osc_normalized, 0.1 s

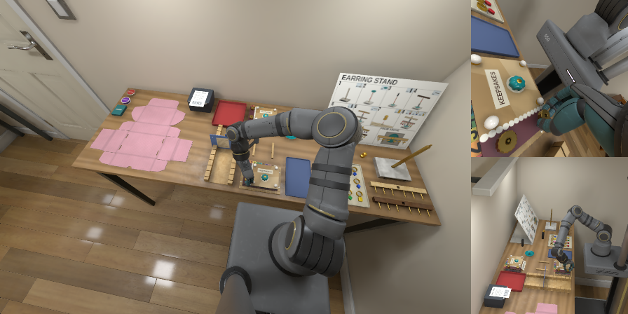R 294 168 42, 0 0 -100, -90 -44 0, 14, tips 13 25 104, 18 52 105, 4 51 105. Base. Head 9 60. Camera 6 170 708, 50 8 -86, 16 -99 0

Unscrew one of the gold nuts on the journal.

[0.000, 0.000, 0.000, -0.001, 0.000, -0.287, 0.64, 0.000, 0.000, 0.000, 0.000, 0.013, 0.000, 0.000, 0.013, 0.000, 0.000, 0.000, 0.000, 0.000, 0.000]
